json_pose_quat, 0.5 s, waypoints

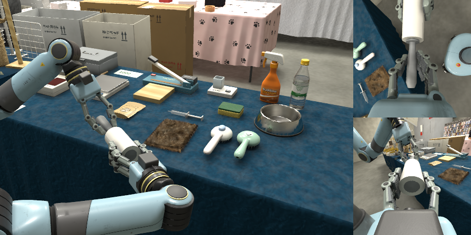R 484 53 207, -23 97 1, 97 23 -10, 50. L 460 160 205, 34 -49 -80, -94 -21 -27, 20. Camera 398 -602 646, 28 83 -48, 95 -32 0
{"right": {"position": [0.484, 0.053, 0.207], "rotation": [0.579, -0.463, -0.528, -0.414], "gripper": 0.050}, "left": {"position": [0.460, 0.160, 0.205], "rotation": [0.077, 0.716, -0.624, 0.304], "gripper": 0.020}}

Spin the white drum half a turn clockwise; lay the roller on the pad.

{"right": {"position": [0.484, 0.053, 0.206], "rotation": [0.378, -0.230, -0.664, -0.603], "gripper": 0.045}, "left": {"rotation": [0.077, 0.718, -0.620, 0.307], "gripper": 0.000}}
